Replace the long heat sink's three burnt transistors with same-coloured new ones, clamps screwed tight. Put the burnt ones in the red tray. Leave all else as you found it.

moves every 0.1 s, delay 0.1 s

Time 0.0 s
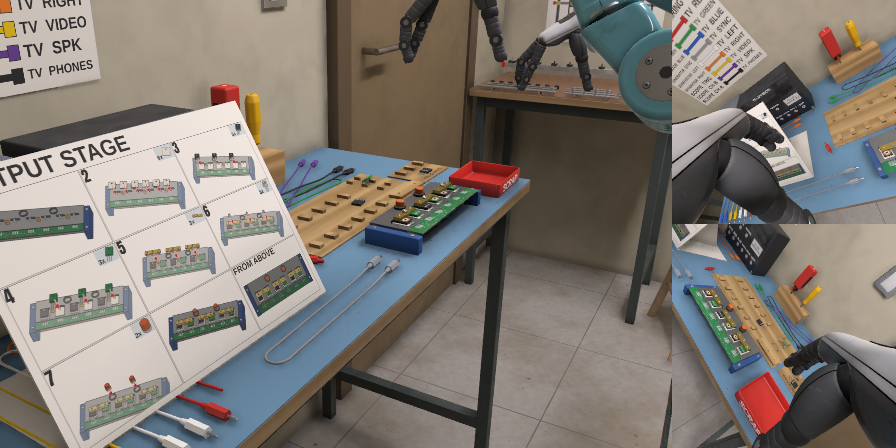C521 R600552564500600500402500519096t515488623i521606624m504606625e691524581 L538526478500600500598500481096t515512623i521394624m504394625e586527426

hold
Rm500498500
Ri498500500m500481499
Ri496500500m500456485
Ri495500500m501445462
Rm502459456
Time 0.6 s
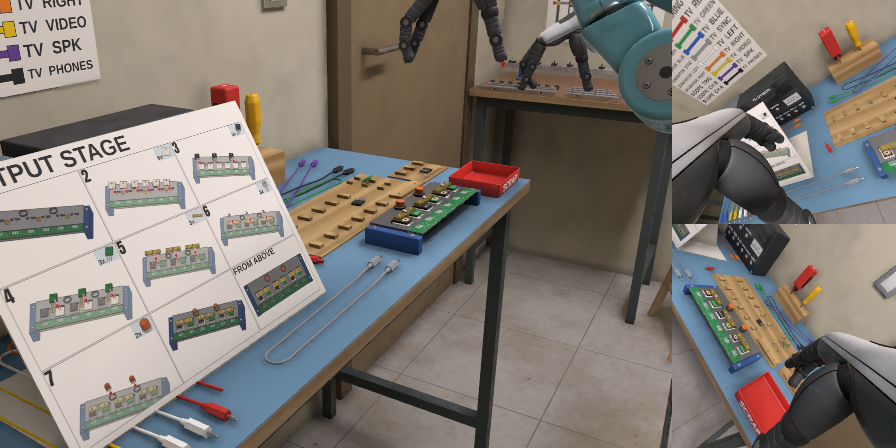C521 R600552564500600500402500519086t515488623i518605624m504572617e691524581 L538526478500600500598500481096t515512623i521394624m504394625e586527426

Ri498500500m502483469
Rm501496487
Rm500499494
Rm500500496
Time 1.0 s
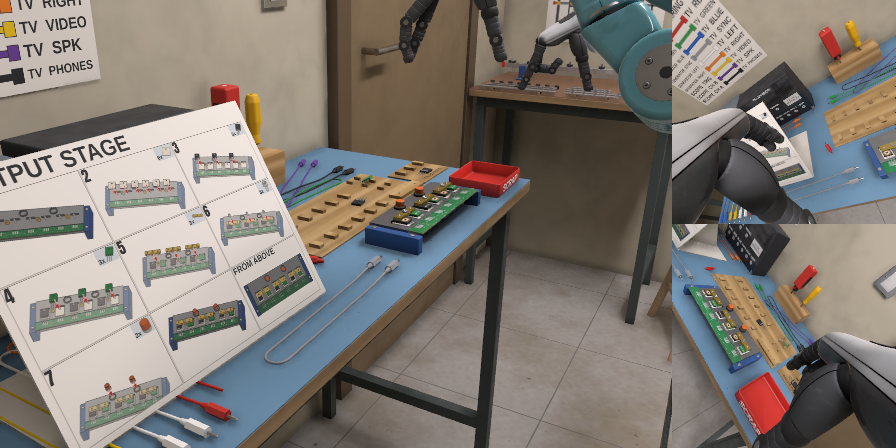C521 R600552564500600500402500519072t515488623i516605624m506544578e691524581 L538526478500600500598500481096t515512623i521394624m504394625e586527426

R500503500m500500497 L500503500
R500510500e499513497 L500510500e503513506
R500519500e499525495 L499519500e504524510
R499525500e499531494 L499526501e505530510
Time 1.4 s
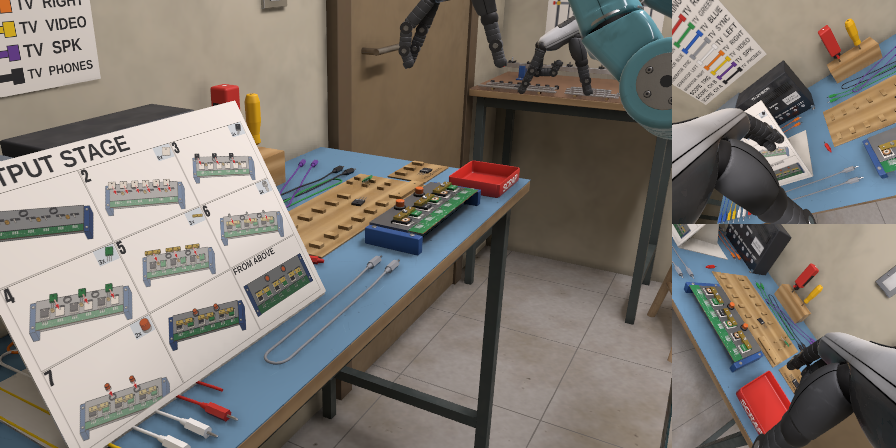C521 R600555564500600500402500519072t515488623i516605624m506544575e691526581 L538529477500600500598500481096t515512623i521394624m504394625e587529426

R498527501500500499500e499532491 L499527501e508531512
R499526501e498529493 L500524500e512530517
R499524501499500499500e498524497 L501520500e512528521
R499518500e496520502 L501514500e507523520
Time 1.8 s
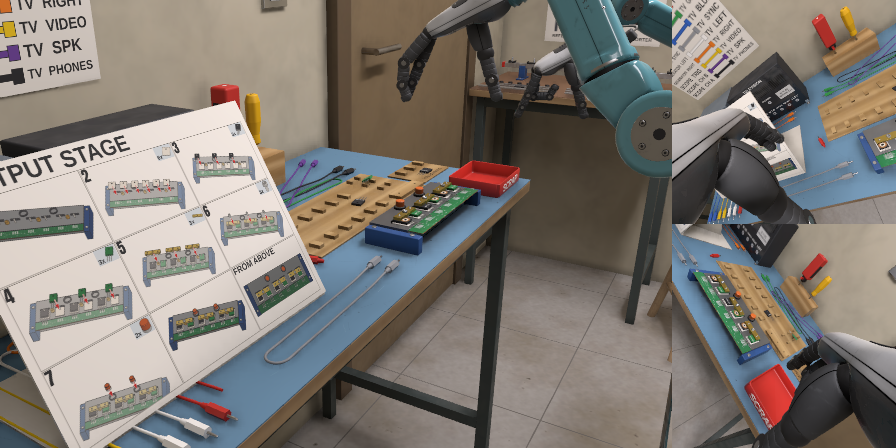C521 R600566564501600500402501519072t515488623i516605624m506544575e690539578 L538539478500600500598500481096t515512623i521394624m504394625e590542432

R499509500500500499500e497511503 L501506500e503513513
Le501503506
hold
hold
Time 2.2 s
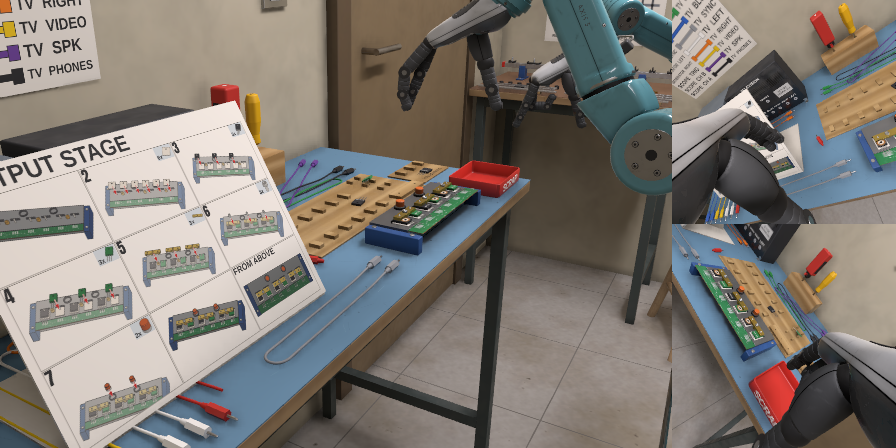C521 R599570564502600500402502519072t515488623i516605624m506544575e689544579 L538541478500600500598500481096t515512623i521394624m504394625e592549438

hold
hold
B502501495
B505502486
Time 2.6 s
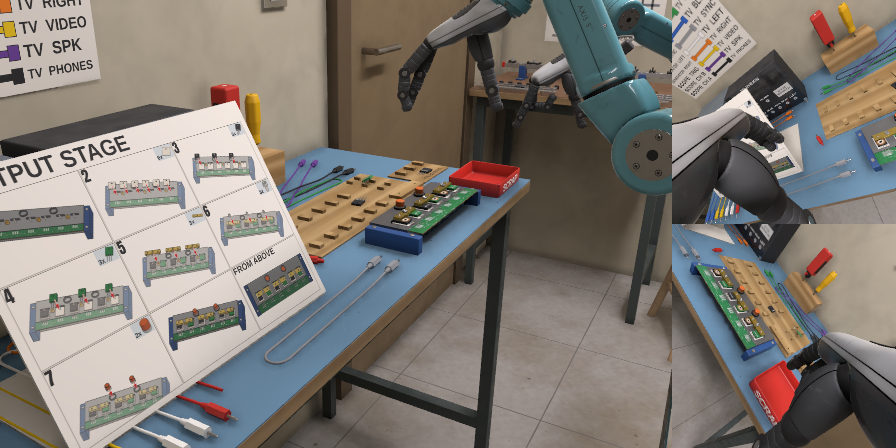C521 R600570564502600500402502519072t515488623i516605624m506544575e689544578 L538542478500600500598500481096t515512623i521394624m504394625e592549438

B509504477
B512505468
B516507459
B519508450
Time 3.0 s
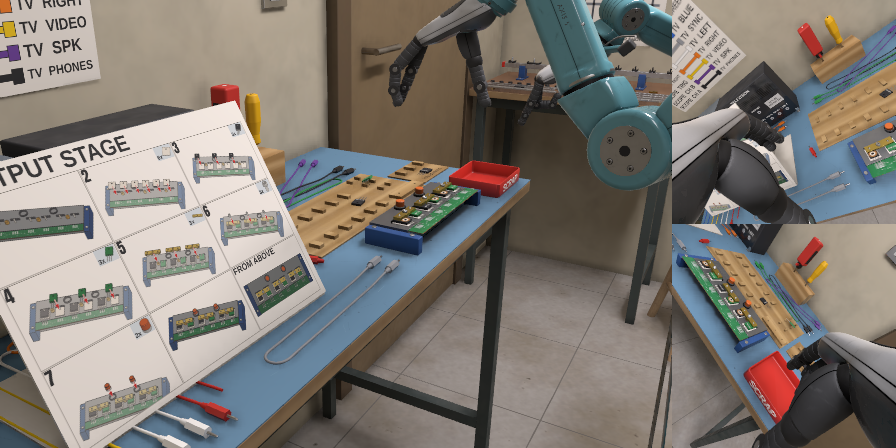C521 R603570568502600499404502527072t515488623i516605624m506544575e693544576 L535542487500600500596500473096t515512623i521394624m504394625e587549442

B521509443
B524509437
B526510432
B528511428
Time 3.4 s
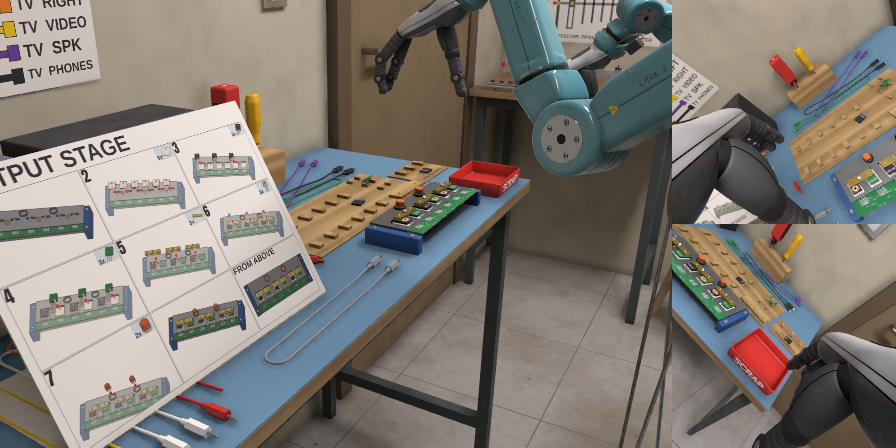C521 R613570576502600499410502544072t515488623i516605624m506544575e702544568 L531542509500600500590500456096t515512623i521394624m504394625e575549454

R500500500 B529511424
B530511422
B530511421
B530511422
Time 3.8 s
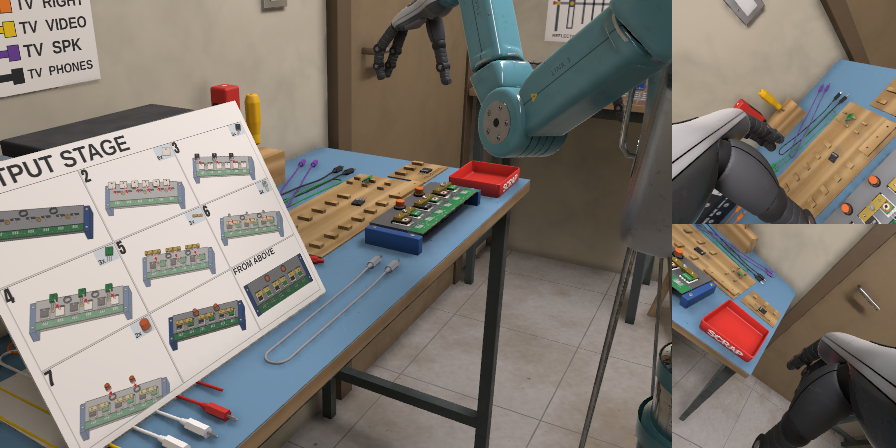C521 R628570583501600499423502564072t515488623i516605624m506544575e712544554 L532542537500600500577500436096t515512623i521394624m504394625e562549473

B529511423
B528511425
B527511429
B525510435
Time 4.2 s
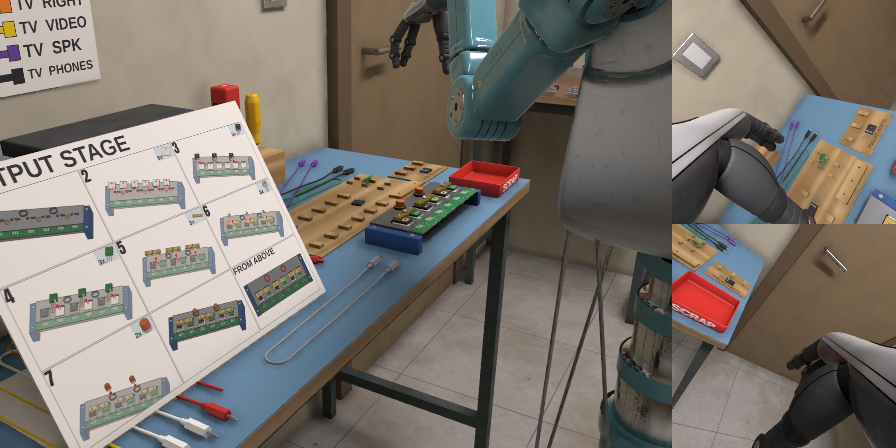C521 R644570587501600498440502580072t515488623i516605624m506544575e719544539 L540542565500600500559500420096t515512623i521394624m504394625e553548496

B523509440
B520508447
B517507455
B514506463
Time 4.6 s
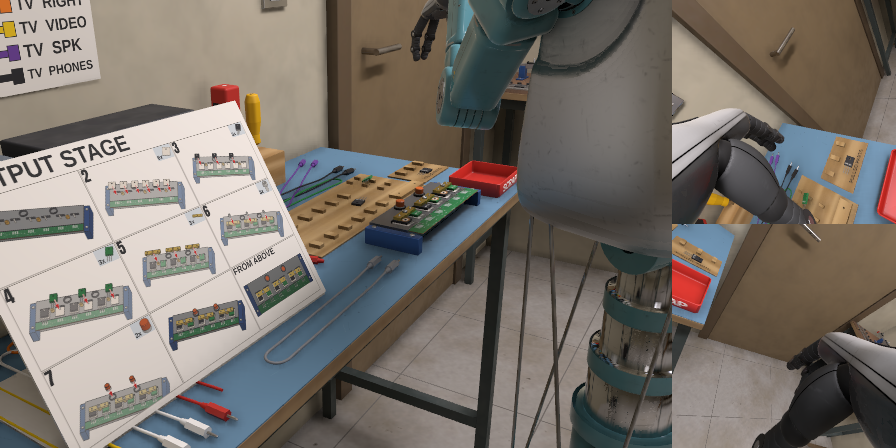C521 R656570587501600498456502590072t515488623i516605624m506544575e721544526 L550542584500600500544500410096t515512623i521394624m504394625e551549515

B510504471
B507503481
B503502491
hold
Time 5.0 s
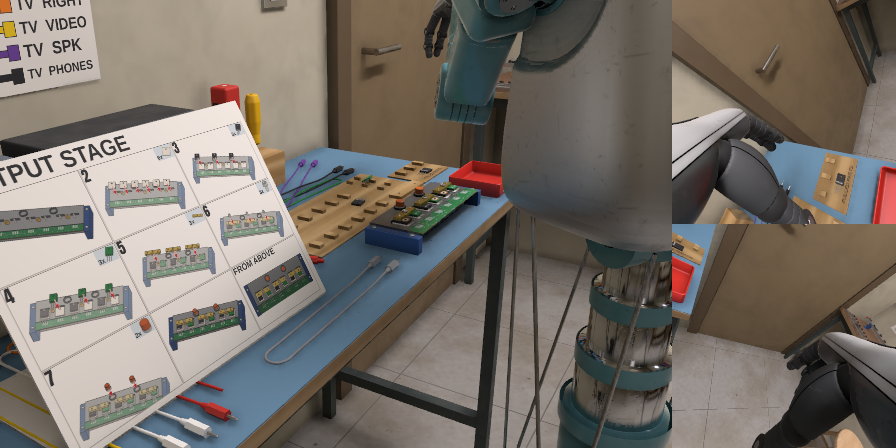C521 R661570587501600498463502593072t515488623i516605624m506544575e722544519 L555542592500600500537500407096t515512623i521394624m504394625e551549524

hold
hold
hold
hold
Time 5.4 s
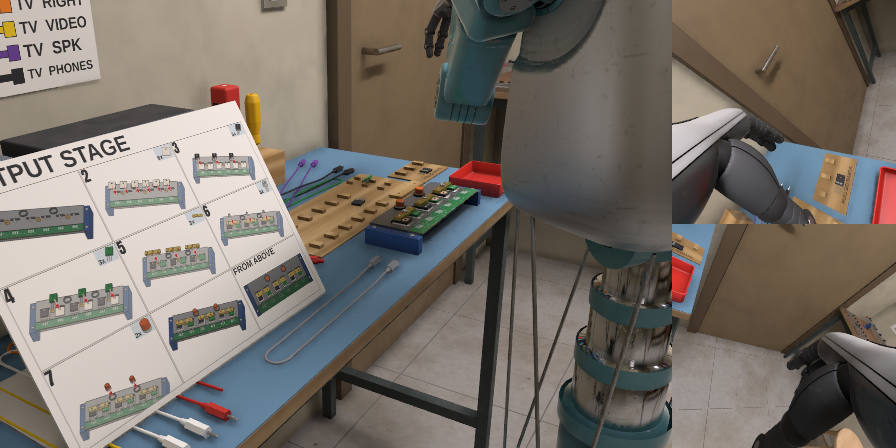C521 R661570586501600498463502593072t515488623i516605624m506544575e721544519 L555542591500600500537500407096t515512623i521394624m504394625e551549524

hold
R499500502500499500500 L498500500
R491498510500495500500t500506501i500495501 L486500498500503501500t500494501i500506501m500506500e485501499
R480496520500491500500t500511501i500489501 L472500495500507501500t500489501i500511501m500512500e467502497
R469494530501486500500t500514503i500487503m500500499 L457501493499511502500t500489501i500512501m500512500e449500493
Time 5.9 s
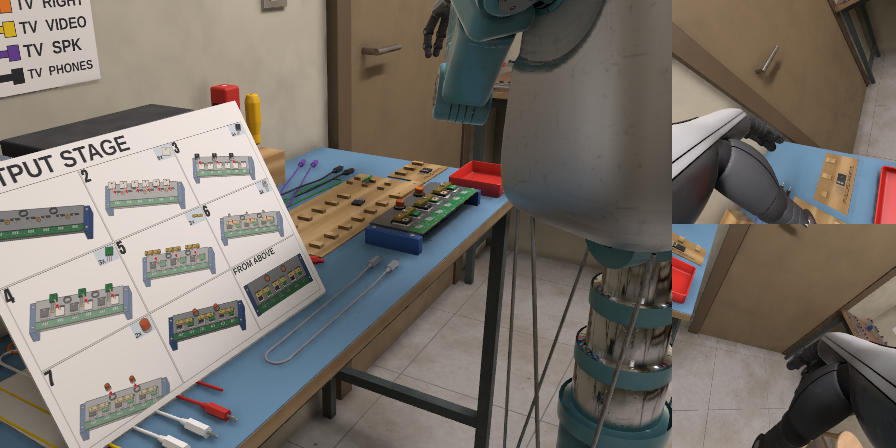C521 R660570588501600498460502592070t515489623i516604624m506544575e722544522 L553542591499600500536500407096t515511624i521396625m504395625e548549524

R464493537501483501500t500502500i500497500 L448500492499513502500t500488500i500512500m500512500e438496487
R462492540501481501500t500505501i500494501e475498551 L445500491499514502500t500495500i500502500m500501500e434492481
R462492539501481501500t500518500i500481500m500500498e468505546 L444500490499514502500t500481500i500511500m500506500e435489476
R468493533501484501500t500499500i500501500m500500501 L444500490500514502500t500497500i500503500e444488474
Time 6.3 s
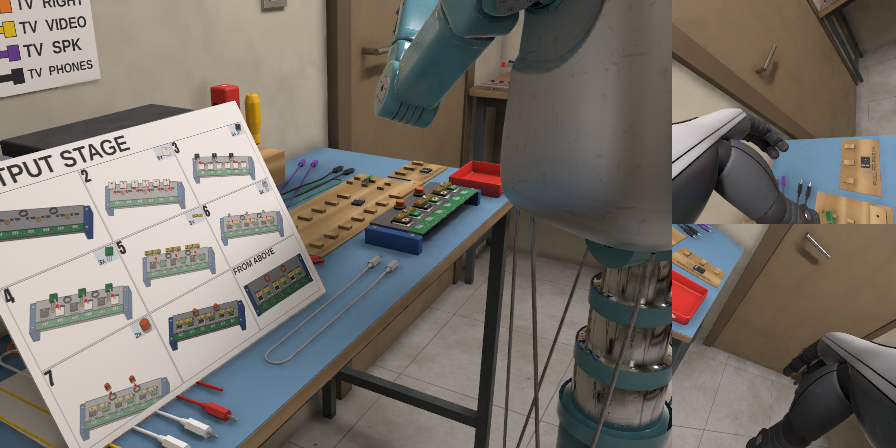C521 R646567603501600499440502580055t515499625i516593626m506544574e716541543 L533542588496600500518500402072t515497624i521410626m504409625e524548519

R476495524501489501500t500509500i500493500m500500499 L444500490500514502500t500488500i500507500e457490475
R487498512501494501500t500490499i500512499m500500501 L445500489500514502500t500505500i500498500
R495499504 L445500489500514502500
L444500490500514502500
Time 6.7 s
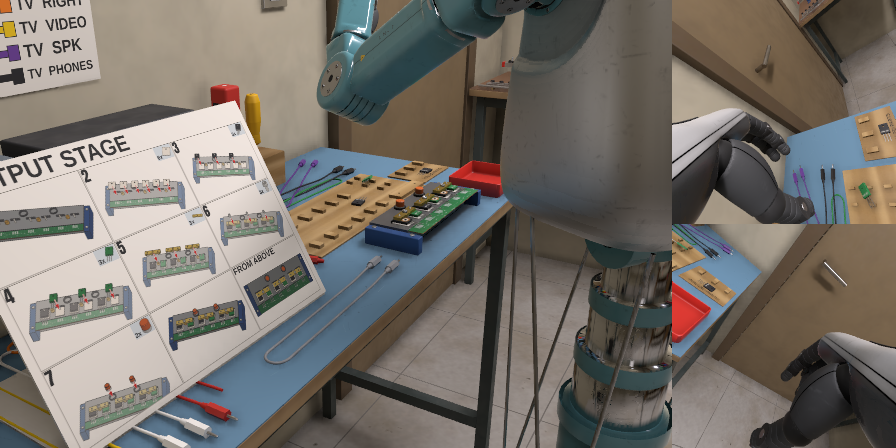C521 R636565613501600500427501569043t515507626i515586627m506544573e706542555 L509542584492600500498500400057t515487625i521416626m504413625e505543509

R500500500 L444500491500514503500
L444500490501514503500
L444501490501514503500
L444501490501514503500
